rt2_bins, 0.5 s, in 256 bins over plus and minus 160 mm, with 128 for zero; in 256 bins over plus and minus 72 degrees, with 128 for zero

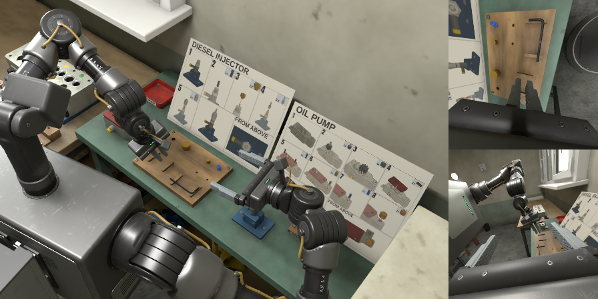R 381 -234 295, 11 99 -7, 99 -11 2, 110. L 474 53 106, 32 -11 -94, -88 33 -34, 11. Camera -276 -589 1191, 59 33 -74, 48 -88 -1

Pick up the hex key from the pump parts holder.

0 128 128 128 128 128 128 0 103 77 94 125 119 140 230
